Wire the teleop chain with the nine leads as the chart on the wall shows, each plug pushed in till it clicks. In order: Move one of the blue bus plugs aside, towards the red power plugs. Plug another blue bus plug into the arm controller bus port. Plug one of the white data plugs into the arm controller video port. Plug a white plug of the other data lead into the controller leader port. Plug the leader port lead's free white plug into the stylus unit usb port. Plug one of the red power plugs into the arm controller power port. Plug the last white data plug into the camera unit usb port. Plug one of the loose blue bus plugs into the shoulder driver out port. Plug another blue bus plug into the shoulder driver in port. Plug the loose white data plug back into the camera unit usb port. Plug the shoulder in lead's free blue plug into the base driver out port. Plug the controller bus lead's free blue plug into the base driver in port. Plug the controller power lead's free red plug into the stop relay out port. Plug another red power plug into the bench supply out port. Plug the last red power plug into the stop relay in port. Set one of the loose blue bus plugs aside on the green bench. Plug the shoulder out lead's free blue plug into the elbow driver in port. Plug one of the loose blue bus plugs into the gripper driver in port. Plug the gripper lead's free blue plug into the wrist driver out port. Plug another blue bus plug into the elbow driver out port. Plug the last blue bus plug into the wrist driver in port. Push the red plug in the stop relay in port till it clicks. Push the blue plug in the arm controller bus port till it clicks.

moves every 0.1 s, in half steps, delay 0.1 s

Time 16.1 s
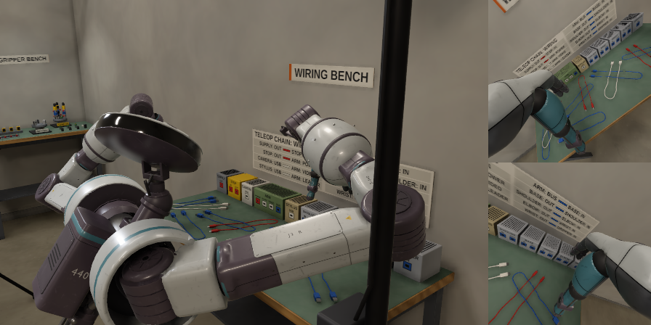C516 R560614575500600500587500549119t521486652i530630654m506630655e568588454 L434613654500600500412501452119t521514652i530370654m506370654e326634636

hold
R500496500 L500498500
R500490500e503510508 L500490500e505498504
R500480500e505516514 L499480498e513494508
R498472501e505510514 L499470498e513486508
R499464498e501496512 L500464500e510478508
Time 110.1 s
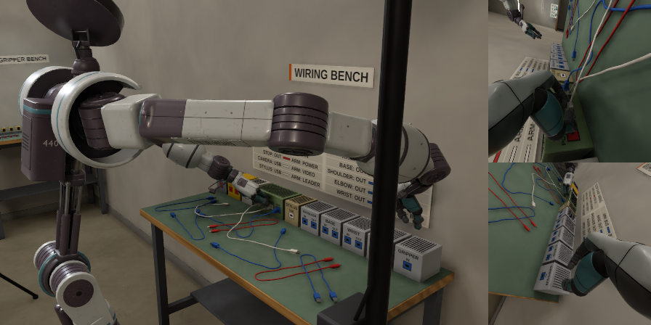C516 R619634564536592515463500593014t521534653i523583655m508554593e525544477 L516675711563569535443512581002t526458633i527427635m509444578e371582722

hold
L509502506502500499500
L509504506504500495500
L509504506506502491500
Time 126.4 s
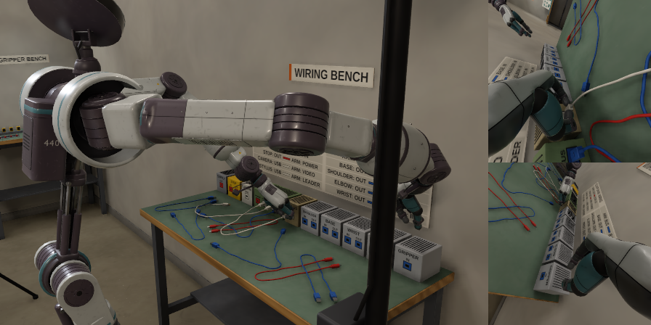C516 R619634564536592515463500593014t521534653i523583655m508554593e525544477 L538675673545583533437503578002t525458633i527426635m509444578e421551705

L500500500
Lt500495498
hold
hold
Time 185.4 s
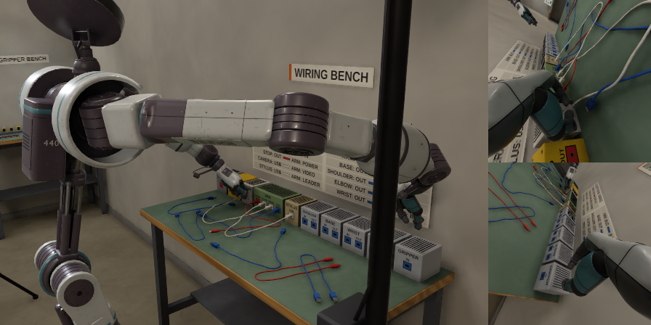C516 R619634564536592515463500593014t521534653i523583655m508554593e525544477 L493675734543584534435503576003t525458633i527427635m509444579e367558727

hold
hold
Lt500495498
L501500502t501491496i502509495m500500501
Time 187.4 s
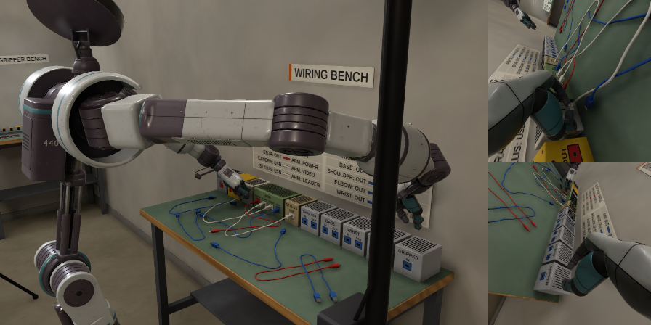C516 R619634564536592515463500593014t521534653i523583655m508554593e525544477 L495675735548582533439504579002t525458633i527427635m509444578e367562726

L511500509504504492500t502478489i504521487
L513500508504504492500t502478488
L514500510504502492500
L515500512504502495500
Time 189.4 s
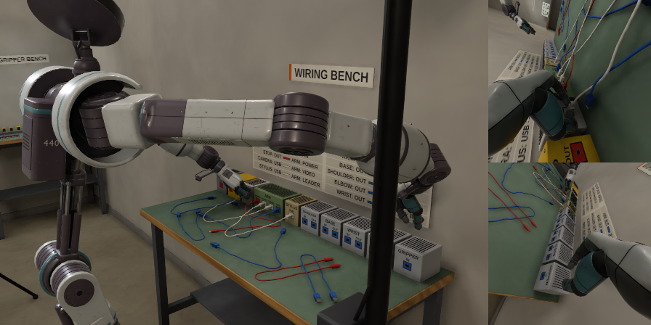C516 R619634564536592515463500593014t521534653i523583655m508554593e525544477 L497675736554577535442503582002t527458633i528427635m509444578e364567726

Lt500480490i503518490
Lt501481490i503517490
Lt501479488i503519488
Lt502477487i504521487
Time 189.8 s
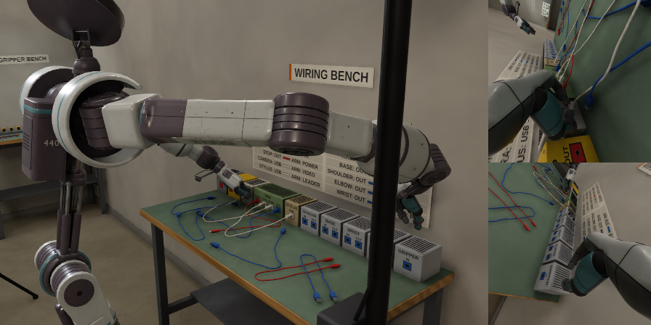C516 R619634564535592515463500593014t521534653i523583655m508554593e525544477 L496675736554577535442503582002t526458634i527427635m509444578e363567726

Li504521487
R495500503 Lt501485492i500515491
R481500518502496496500 Lt501496498i500504498
R463502535503490493500 Lt501500500i501500500
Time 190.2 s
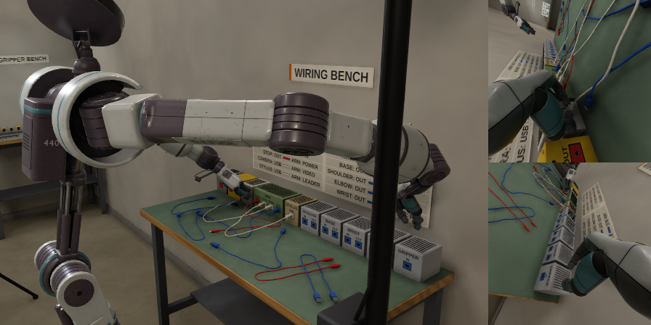C516 R618634565536592515463500593014t521534653i523583655m508554593e525544477 L496676736554577535442503582002t525458634i527427636m509444578e363567726

R443508555503484493500 Lt501501500i501499500
R430514574504478492500 L496494498i501499500
R416520590506474491500 L485482488t500501499i501499499
R409522598508472490500e504506509 L472468483t500503499i501496499
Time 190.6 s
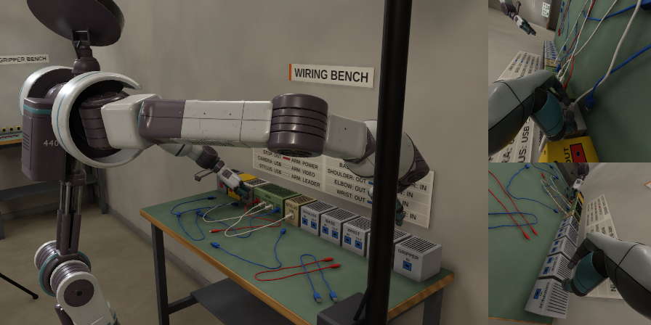C516 R606636577539590522451500587014t521534653i523583655m508554593e524545475 L496675735554577535442503582004t526460634i528426636m509444578e363567726

R405522598509472492500e507504517 L457458479498500501500t499507500i499492500m500501505
R405522598509472492500e510510522 L444454489499500503500t499506500i498492500m500502509
R405526598509472492500 L432456517498498504500i498495500m500501510
R408530599509470492500 L424458549496494505500m499500508
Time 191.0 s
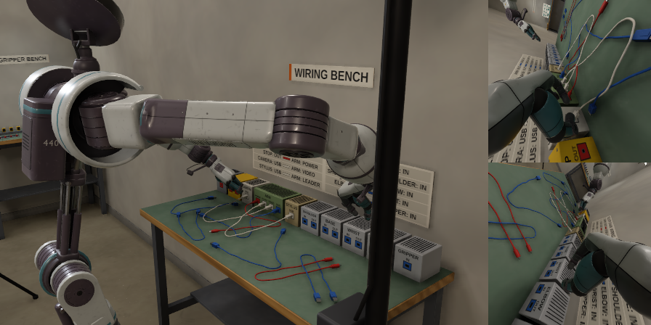C516 R587641597539586534435499576014t521534653i523583655m508554593e525546478 L486666732553577535442503582014t525466633i527418635m509446585e355559727

R410528599510470493500 L415454577496492508500i499500500m499500505
R409532598510472493500 L408454589494492509500m500500503
R406536597510472493500 L403454595494490509500m500500502e426466494
R408538596510472493500 L403456595494490509500e416488490
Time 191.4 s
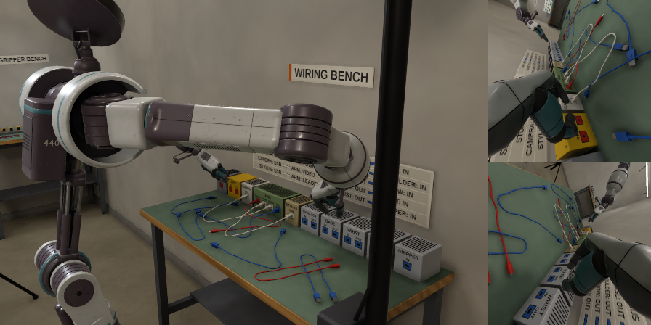C516 R568647618536581546421499562014t521534653i523583655m508554593e528551486 L468657747548581535438503578014t525466633i526417635m508446592e340549728

R409538598511472495500 L401456596494490509500e416500487
R411542597511472495500 L399460597494490509500e423508487
R414542594511472495500 L402460598494490509500e435504486
R418540589511474495500 L400464599494490509500
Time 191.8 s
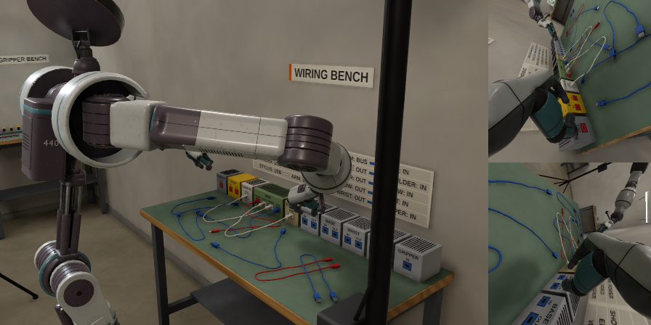C516 R548655638528576558411499545014t521534653i523583655m508554593e531559499 L447648766541584535432503574015t525466633i526417635m508446593e323548725

R430532579512478497500 L401462601494490509500
R441530562508482497500 L400468599494488509500
R459522542506488498500 L400472599494488509500
R476510528504492499500 L400472599494490509500
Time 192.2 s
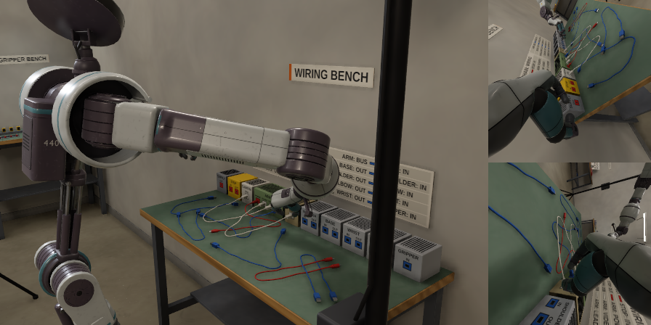C516 R534662653521572567405499531014t522534653i523583655m508554593e532569511 L427642785534588533427502568015t525466633i526417635m508446593e314548722

R489506512 L400474599494490509500e499492498
L406474593494490509500e509492503
L418476582496492508500e515496504
L432484568497492507500e519498507
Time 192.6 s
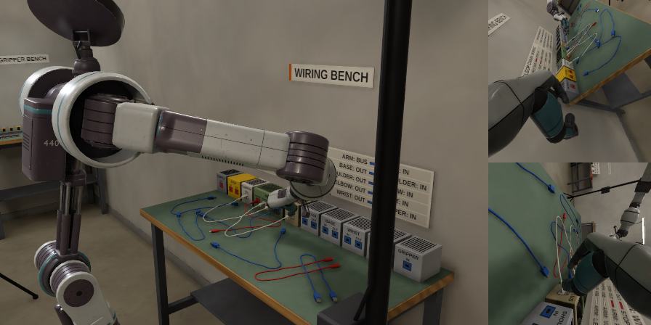C516 R532663656519571568404498529014t522534653i523583655m508554593e532572515 L406636804528591531423502563015t525466633i526417635m508446593e313548722

L453488549499494506500e515500504
L471494532e515500504
L487498516499498503500e509500503
hold
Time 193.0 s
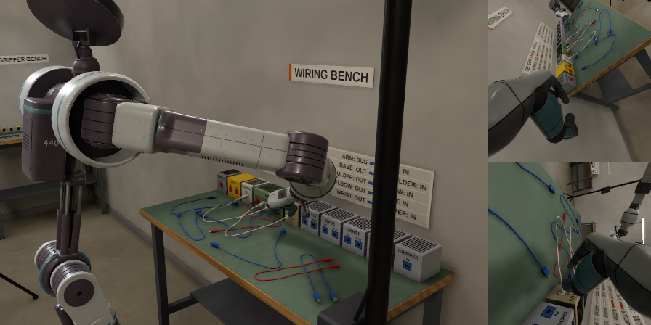C516 R531663655519571568404498529014t522534653i523583655m508554593e532572515 L397634812524592531421501561015t525467633i526417635m508446593e316548723

hold
hold
hold
hold
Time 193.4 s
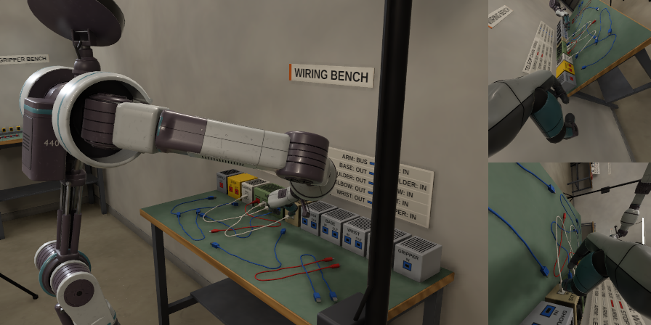C516 R532663655519571568404498529014t522534653i523583655m508554593e532572514 L397634813524592531421500561015t525466633i526417635m508446593e316548723

L500500500
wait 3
R496520501500502500500
R493540500500504500500
R490554500499504498500e496524508
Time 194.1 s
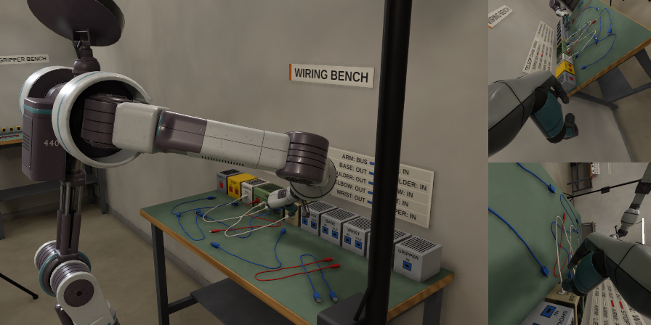C516 R532664656520571568404498530014t521534653i523583655m508554593e532572515 L397634813524592531421500561015t525466633i526417635m508446593e316547723

R496548501501504497500e496522508
R497542499
R499536498500502500500
R500518500
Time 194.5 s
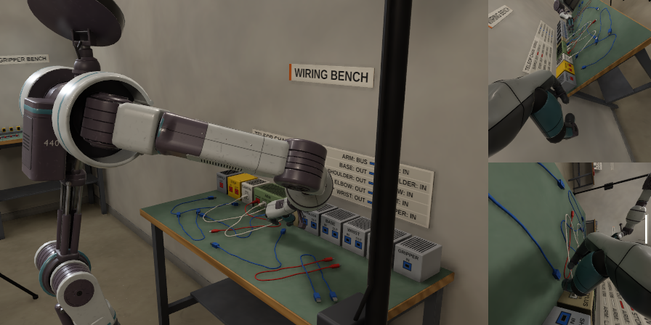C516 R530674655522571567405499532014t522534653i523583655m508554593e531578516 L397634813524592531420500561015t525466633i526417635m508446593e316548723

R500506500
hold
hold
R500502500t500502500i500499500
R500506500500504500500
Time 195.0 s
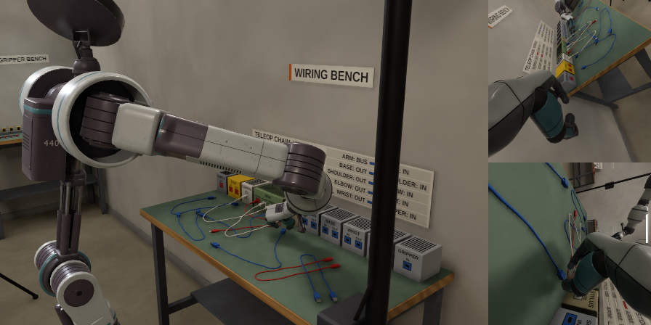C516 R530677655522571567405499532014t522534653i523583655m508554593e530580517 L397634813524592531421500561015t525466633i526417635m508446593e316548723

R499514498500508500500t500506499i500495499m500500499
R499516498500508500500t500501500i500498500m500500501
R499516498t500503499i500497499m500501500
R500514500500502500500t500498500i500501500m500500501
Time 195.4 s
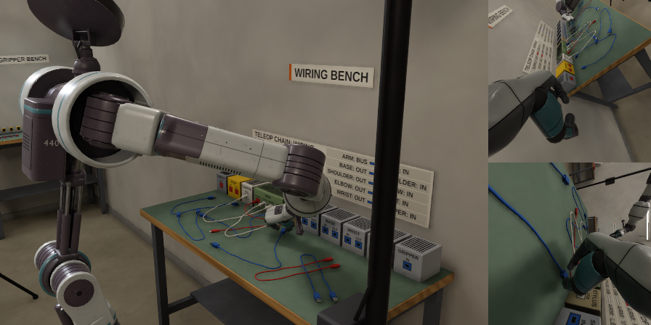C516 R530679655525571566407499536008t522538653i523579654m508554592e530581516 L397634813524592531421500561015t525466633i526417635m508446593e316548723

R500516500
R500510500i500501501
hold
Rt500502500m500500499
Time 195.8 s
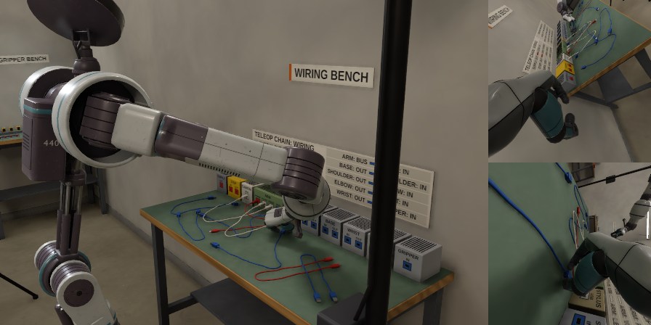C516 R530681655525571566407498537010t522536653i523579654m508554593e529582517 L397634813524592531421500561015t525466633i526417635m508446593e316547723

R500504500t500500501m500501500
Rm500501500
Rt500499500i500502500m500500501
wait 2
R501502502t500502500i500501501
R501500502t500505500i500498501
R503498501500500500500i500497500
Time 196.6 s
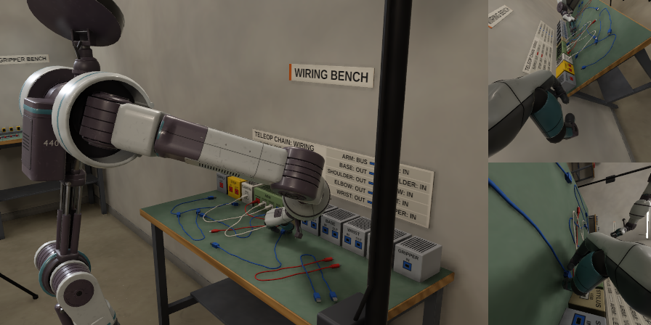C516 R530681655525571566407498537010t521537653i523579654m508554594e529583517 L397634813524592531421500561015t525466633i526417635m508446593e316548723

R503500501t500505500i501495500
Rt500504500i501494500
Rt500504500
R500500500t500503499i500497499m500500499
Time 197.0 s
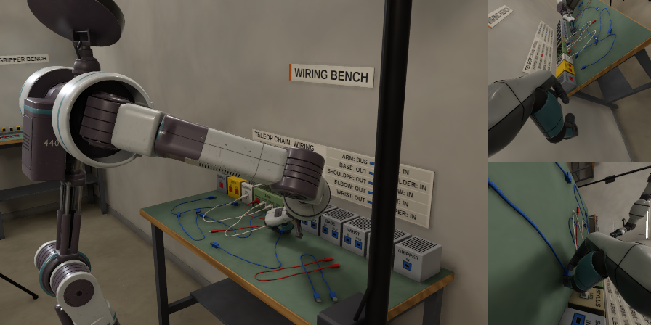C516 R530681655525571566407498537003t522542653i524576655m508554594e529582516 L397634813524592531420500561015t525466633i526417635m508446593e316548723

Rt501507497i501492497m500500496
R501496502i501493497
R500490500t501505498i501495498m500500496
R500482500m500500496
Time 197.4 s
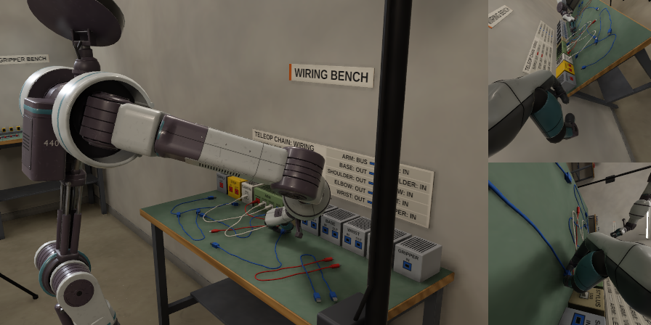C516 R530681655525571566407498537001t522542653i524574655m508555590e529582516 L397634813524592531421500561015t525466633i526417635m508446593e316548723

R500476500m500500496
R498474501t500505499m500500496
R497476499
R500480500m500500496
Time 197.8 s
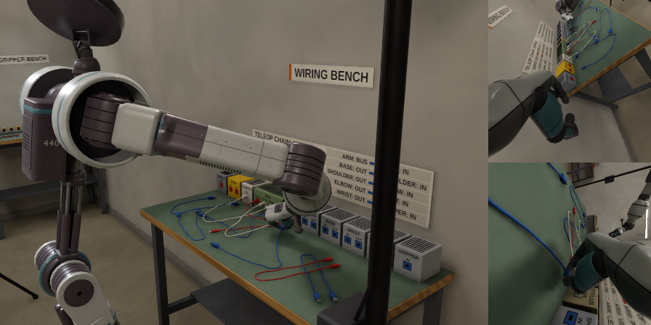C516 R530676655525570566407498537002t522542652i524575654m509555586e530579516 L397634813524592531421500561015t525466633i526417635m508446593e316548723

R502482499
Rt501505499m500500496
R500496500
hold
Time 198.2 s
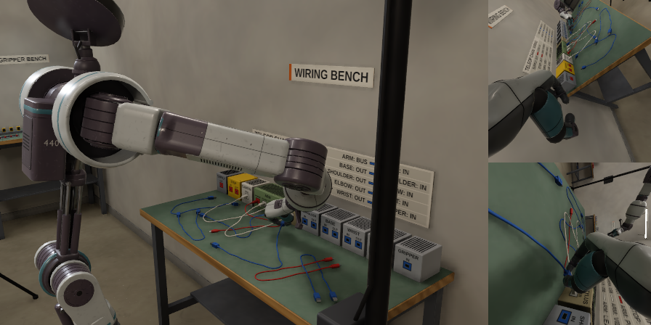C516 R530673655525571566407498537002t521542653i524575654m509555581e531576515 L397634813524592531421500561015t525466633i526417635m508446593e316548723

hold
hold
R510488493500504500500
R520474484500510500500
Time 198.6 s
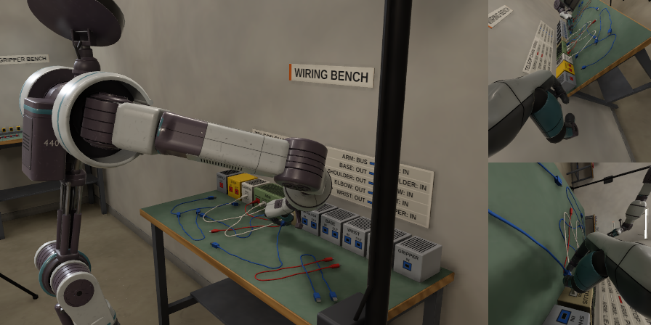C516 R530672655525571566407498537002t522542653i524575654m509555580e531576515 L397634813524592531421500561015t525466633i526417635m508446593e316548723

R531464471500524500500
R533466463500536500500
R536468456502548499500t501506499m500501500
R539472457502552499500t501507498i501493498m500501499
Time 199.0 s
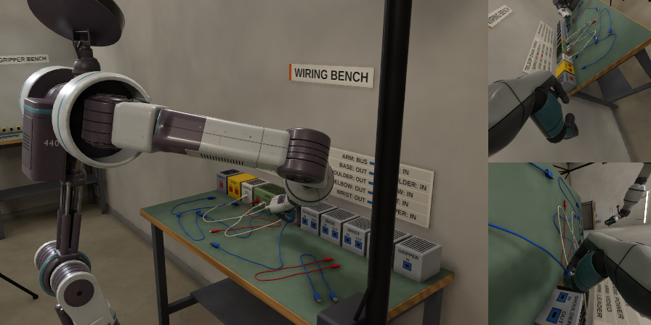C516 R537666649537571560416498554002t522542653i524575654m509555580e532569509 L397634813524592531421500561015t525466633i526417635m508446593e316548723

R541484465502550499500t501509498i501492498
R544494480500542500500t501510497i501490497
R538504496500528500500t502511497i502489497
R530506509499514498500t502512496i502487496
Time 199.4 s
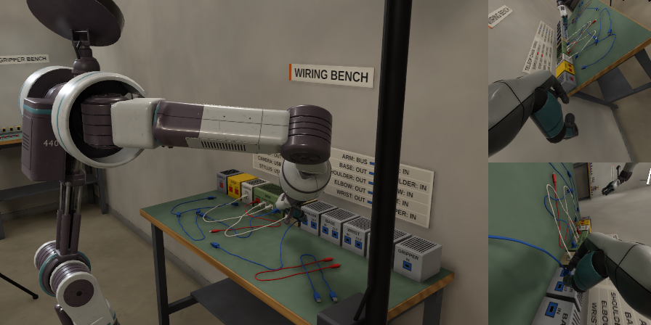C516 R547663642555570546438498578001t522543653i524575655m509556579e533556506 L397634813524592531420500561015t525466633i526417635m508446593e316548723

R516506509t502510497i502489497
Rt501505498i501494498m500500499
R500498500500500500500t501504499i501495499
Rm500500501
